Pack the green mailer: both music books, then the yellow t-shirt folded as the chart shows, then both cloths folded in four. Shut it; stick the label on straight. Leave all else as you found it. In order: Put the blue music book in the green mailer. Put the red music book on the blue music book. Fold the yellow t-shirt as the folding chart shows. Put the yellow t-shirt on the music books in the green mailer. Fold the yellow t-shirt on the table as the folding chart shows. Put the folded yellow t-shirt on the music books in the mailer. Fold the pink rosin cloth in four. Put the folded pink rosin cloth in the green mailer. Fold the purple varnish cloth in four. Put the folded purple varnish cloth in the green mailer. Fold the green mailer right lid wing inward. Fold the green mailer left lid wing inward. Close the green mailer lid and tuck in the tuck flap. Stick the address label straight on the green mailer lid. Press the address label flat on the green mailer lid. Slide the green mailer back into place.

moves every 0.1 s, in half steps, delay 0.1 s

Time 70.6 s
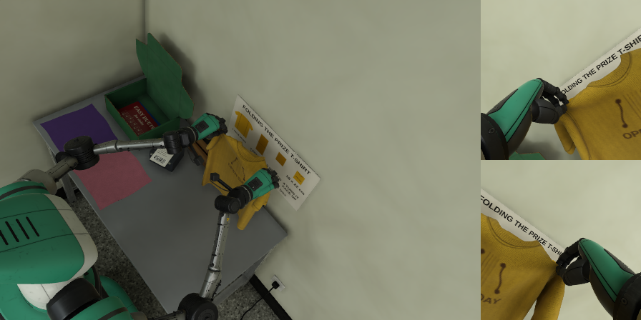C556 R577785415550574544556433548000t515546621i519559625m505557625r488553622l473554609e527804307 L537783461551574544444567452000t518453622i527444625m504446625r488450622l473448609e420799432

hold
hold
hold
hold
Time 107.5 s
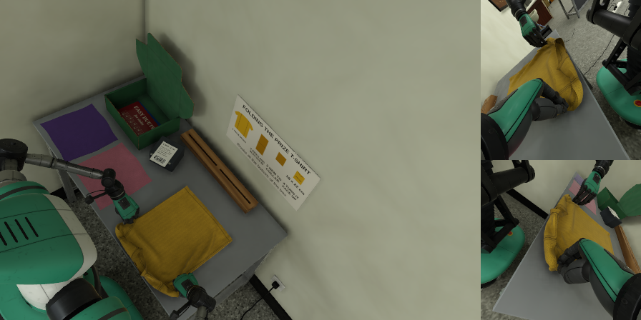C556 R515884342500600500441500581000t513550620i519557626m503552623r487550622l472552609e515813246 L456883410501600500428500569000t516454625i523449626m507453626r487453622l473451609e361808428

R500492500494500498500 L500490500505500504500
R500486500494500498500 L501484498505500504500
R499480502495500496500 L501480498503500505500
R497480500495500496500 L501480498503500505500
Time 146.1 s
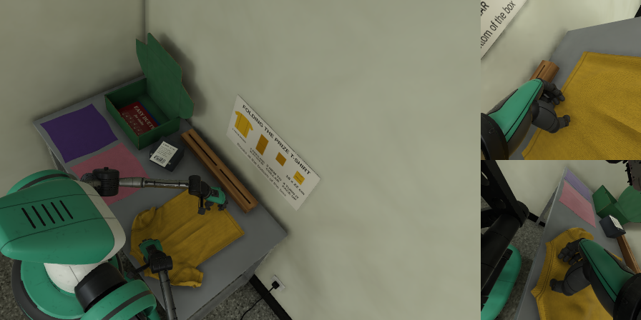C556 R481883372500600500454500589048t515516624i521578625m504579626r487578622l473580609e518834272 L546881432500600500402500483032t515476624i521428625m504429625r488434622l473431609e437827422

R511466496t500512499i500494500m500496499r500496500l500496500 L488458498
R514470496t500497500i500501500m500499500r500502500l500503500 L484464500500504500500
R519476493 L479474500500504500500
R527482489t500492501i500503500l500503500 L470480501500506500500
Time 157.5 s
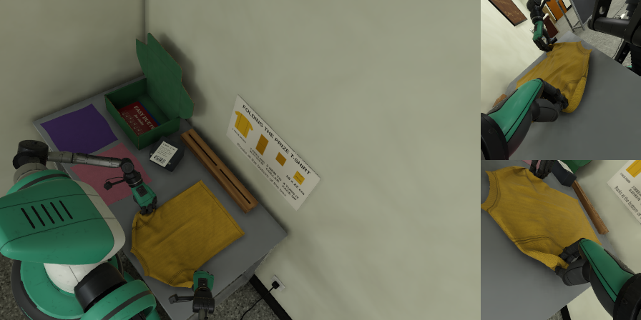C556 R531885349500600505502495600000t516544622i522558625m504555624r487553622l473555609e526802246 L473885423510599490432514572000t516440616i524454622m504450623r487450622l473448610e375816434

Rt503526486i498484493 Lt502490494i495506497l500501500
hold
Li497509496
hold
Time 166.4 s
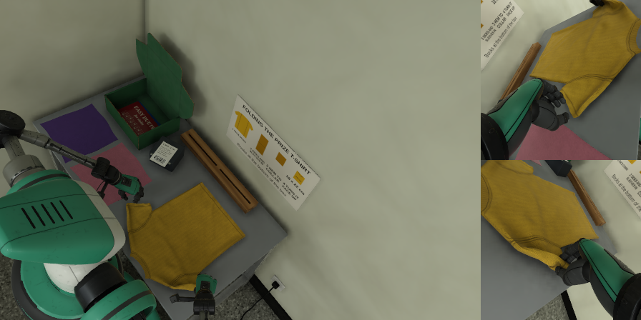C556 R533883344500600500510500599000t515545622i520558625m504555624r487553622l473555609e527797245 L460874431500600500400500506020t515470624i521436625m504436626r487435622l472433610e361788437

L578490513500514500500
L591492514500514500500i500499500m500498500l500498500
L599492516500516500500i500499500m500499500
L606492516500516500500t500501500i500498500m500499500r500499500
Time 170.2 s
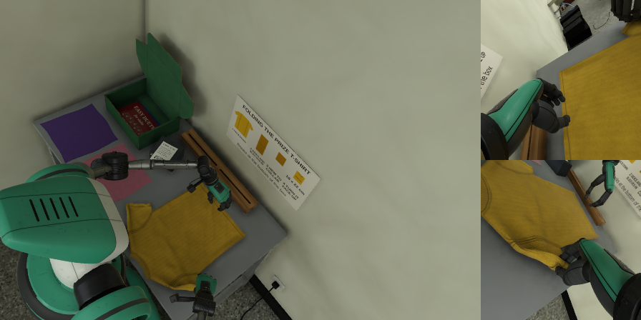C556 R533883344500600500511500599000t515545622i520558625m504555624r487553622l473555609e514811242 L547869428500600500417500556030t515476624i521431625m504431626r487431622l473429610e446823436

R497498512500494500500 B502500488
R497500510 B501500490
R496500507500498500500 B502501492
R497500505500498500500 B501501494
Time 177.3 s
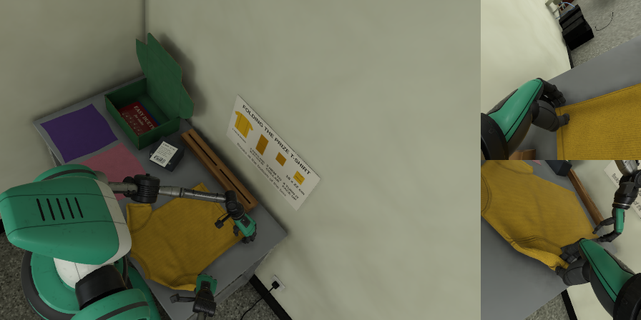C556 R533883344500600500511500599000t515545622i520558625m504555624r487553622l473555609e513814241 L576883400500600500417500556024t515472624i521434625m504433626r487433622l473431610e475821414

L500504500
L500504500
L500504500
hold
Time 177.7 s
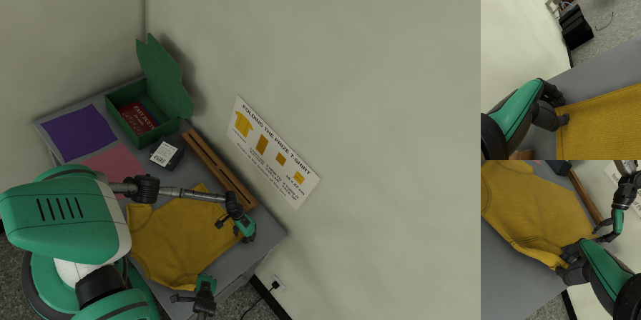C556 R533883344500600500511500599000t515545622i520558625m504555624r487553622l473555609e513814241 L576884400500600500417500556024t515472624i521434625m504433626r487433622l473431610e475820414

hold
hold
L500502500
hold
L500504500t500501500
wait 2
L498506499
Lm500501500r500504500l500504500
L496504503t501495499i500502499m500502499r500506500l500506500
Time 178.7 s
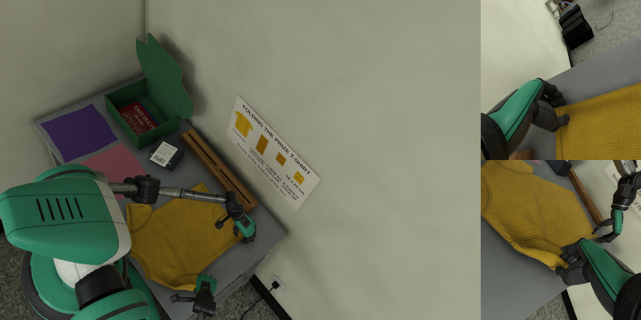C556 R533883344500600500511500599000t515545622i520558625m504555624r487553622l473555609e513814241 L576884400500600500417500556025t515473624i521434625m504433626r487433622l473431610e475820413

L495504504t500499500i500501500m500502500r500502500l500502500
L494504503t500497500i500503500m500504500r500501500l500501500
L495506502t500498501m500504501r500502500l500502500
L494506503t500498501i500504500m500504500
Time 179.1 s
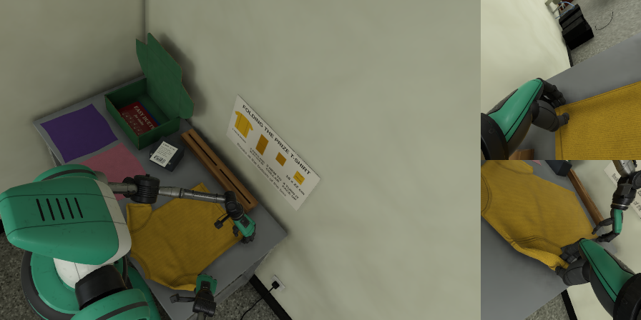C556 R533883344500600500511500599000t515545622i520558625m504555624r487553622l473555609e513814241 L575884401500600500417500556018t515470624i521437625m504437626r487437622l472435610e474821414

L494506503t500497501i500504501m500504500r500504500l500504500
L495506504t500496500i500504500
L495506504t500496500i500505500m500504500r500504500l500504500
L495506504t501494498i500504498m500503499r500506500l500506500
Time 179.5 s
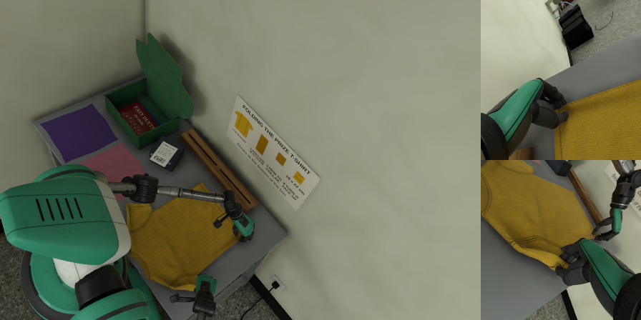C556 R533883344500600500511500599000t515545622i520558625m504555624r487553622l473555609e513814241 L574884401500600500417500556010t515466624i521441626m504441626r487441622l472439610e473822415

L494506503t502483494i499510497m500506498r500506500l500506500
Lt504472487i499515494m501508496r500505500
Lt504473487i499515494m501508496
Ll500501500
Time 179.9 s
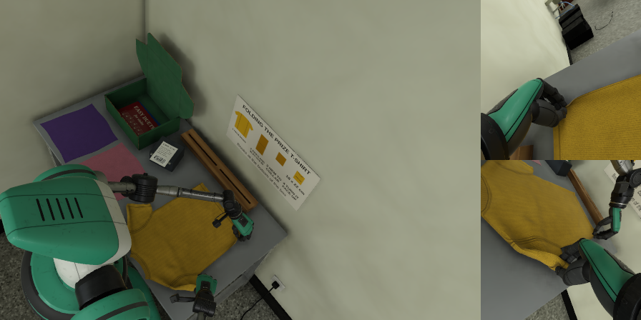C556 R533883344500600500511500599000t515545622i520558625m504555624r487553622l473555609e513814241 L574884402500600500417500556000t515458622i521445624m504446624r487447622l472445610e473822416

Li499516493l500501500
Lt503476487m500507497r500501500l500502500
Lt503476487i499517493m500508497r500502500
hold
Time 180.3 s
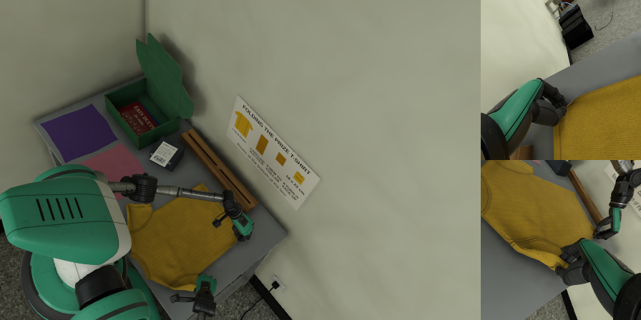C556 R533883344500600500511500599000t515545622i520558625m504555624r487553622l473555609e513814241 L574884402500600500417500556000t516455621i523445625m504446624r487449622l472447610e473822416

hold
Lt503477488l500501500
Li494515493
hold
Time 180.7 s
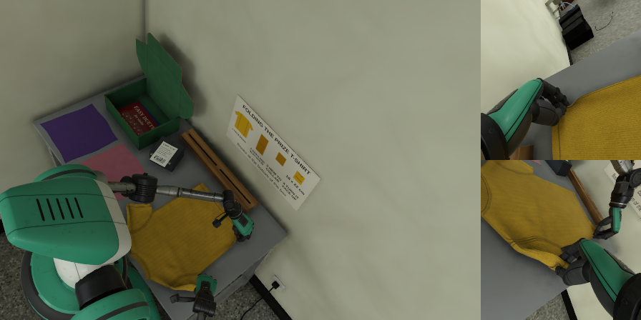C556 R533883344500600500511500599000t515545622i520558625m504555624r487553622l473555609e513814241 L574884402500600500417500556000t516454621i525446625m504446624r487450622l472448610e473822416

R498494504500496500500 L498502504500502500500m500508496r500501500
R494488506500492500500 L498498504i497517492
R493482510498486499500 L497494505
R490480510497484501500 L495490504498502499500
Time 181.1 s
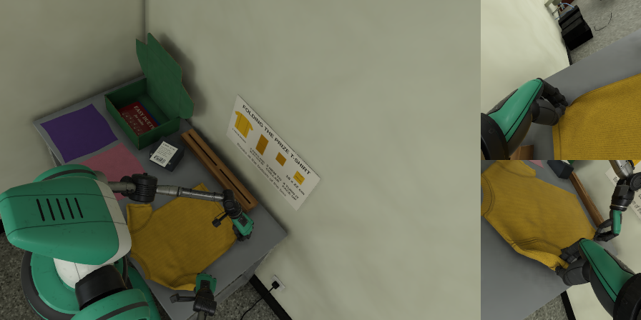C556 R532881345500600499505501600000t515545622i520558625m504555624r487553622l473555609e514814241 L573884402500600500417500556000t516452621i526447625m503446624r487451622l472448610e472823416

R489476512497480501500 L495488504497504496500t503478488i494516493l500501500
R486472513497478501500 L495486504m501508496
R485472515497478501500 L494486506499502497500i493514494
R484472517496478500500 L494484506499502497500r500501500
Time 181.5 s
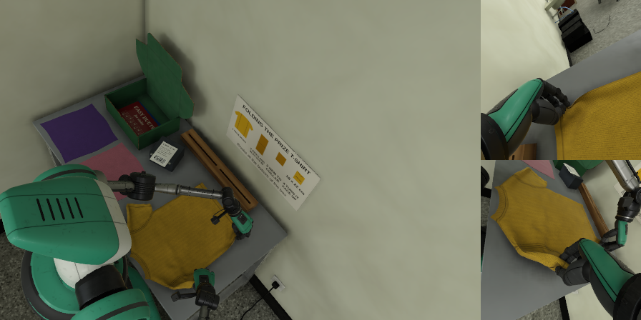C556 R530876347500600497490503600000t515545622i520558625m504555624r487553622l473555609e516815244 L572881403502600499419503558000t516452620i527448625m504446624r487451622l472449610e470823419

R486474518496476498500 L494486506496504498500m501509496
R483476518496476498500 L494488508496504498500i494515493
R483478520496478500500 L493490510497504496500
R481480524496478500500 L493490510497504496500
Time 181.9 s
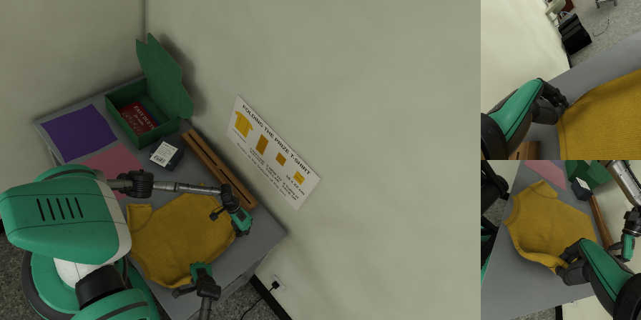C556 R526871351502600495474506596000t515545622i520558625m504555624r487553622l473555609e519817249 L571879404504600497420505560000t514451620i524447625m503446625r487452622l472449610e468824421

R479480527496478500500 L489490512497504496500i496516492
R475480530494478499500 L488490514496504495500
R471480532494476499500 L487492516496504495500
R471482534493476496500 L486492518496506495500i492513494
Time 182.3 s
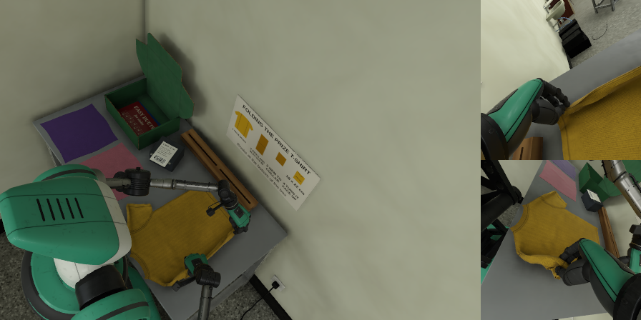C556 R521866358504600491456510589000t515545622i520558625m504555624r487553622l473555609e523821258 L569876408508600494423510563000t515451620i528449624m504446625r487452622l472449610e465826423

R470484536493476496500 L483492518494506494500
R469484538493476496500 L483492518494506494500
R469488538493476496500 L485496519494504494500i495515493l500501500
R467492537493476496500 L486496518494504494500
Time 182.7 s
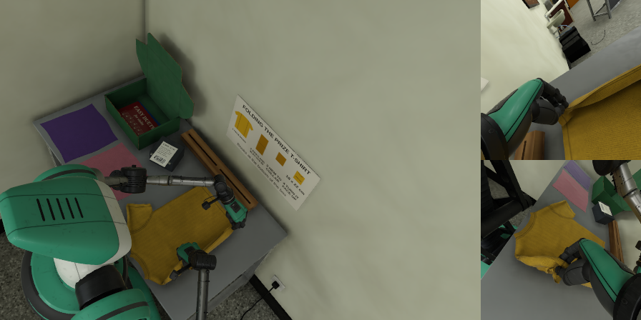C556 R515864364509599487444515581000t516545622i520558625m504555624r487553622l473555609e526825270 L566875411511599490425515565000t514451620i524448625m503446625r487452622l472449610e461827426

R470498536496476495500 L484500517494506494500t505479489
R470500536496476495500 L484500517494506494500
R468506535496476495500 L486502518492506494500
R467510537494476494500 L485504519493504492500i494515493m501510495
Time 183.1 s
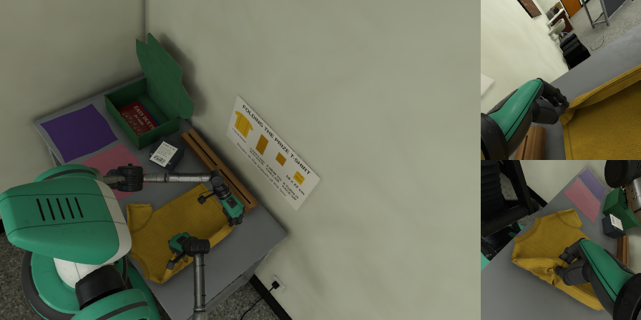C556 R509864372514598486431520570000t516545622i520558625m504555624r487553622l473555609e528827282 L563875414515598485429521567000t514451621i526448625m503446625r487452622l472450610e458828428

R467514537495476493500 L483506518493504492500
R467514537495476493500 L483506518493506492500t505479488
R469516533497476494500 L484506517490506493500i497517492
R471518532496478495500 L484506517490506493500
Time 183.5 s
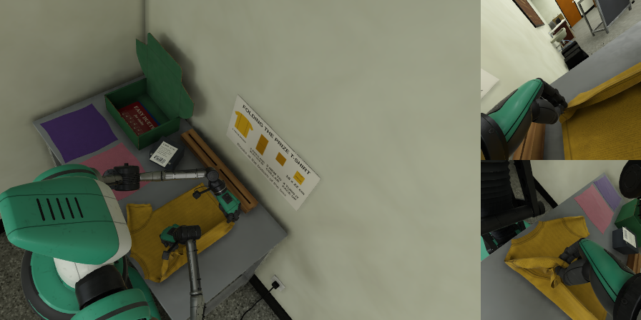C556 R501868380522596485420527554000t516545622i520558625m504554624r487553622l473555609e527828295 L560877418521595478433530568000t513451620i523447625m503445625r487452622l472450610e455830429

R473518529496480495500 L487506516492506494500
R474520527497480496500 L488506514494504494500m502511495
R477524526497482496500 L489508512494504494500
R478526525498482495500 L489510512492506494500
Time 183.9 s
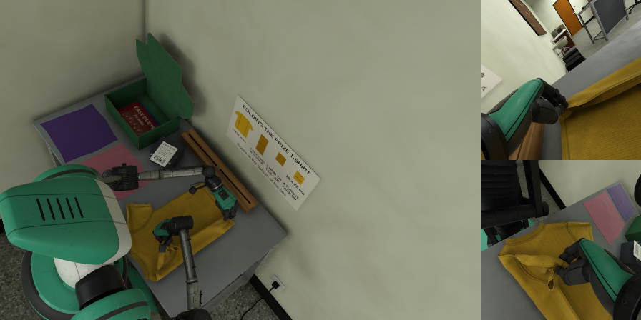C556 R497872385527595486415531542000t516545622i520558625m504554624r487553622l473555609e525829304 L557878421525593473437537569000t513451621i523448625m503445625r487452622l472450610e454831429

R479530523500482496500 L489510512492506494500
R482532522499484497500 L490510510492506494500
R483532518499486497500 L490510510494506494500
R484528517499486497500 L491510509494506494500
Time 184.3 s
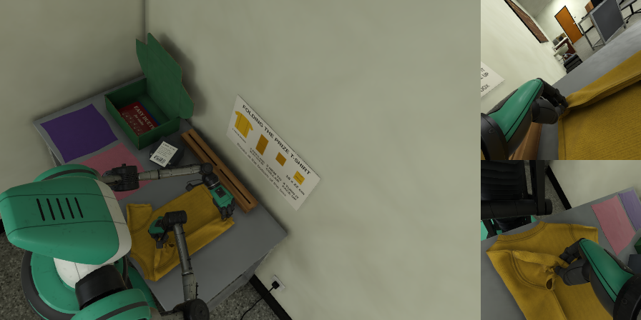C556 R493878389531594488411533533000t516545622i520558625m504554624r487553622l473555609e523830310 L556880423527591467442543569000t513451621i523448625m503445625r487452622l472450610e455831428

R487524511501490498500 L494508506
R491516509501492498500 L495504504496502498500
R495508504
R499502502 L500500500
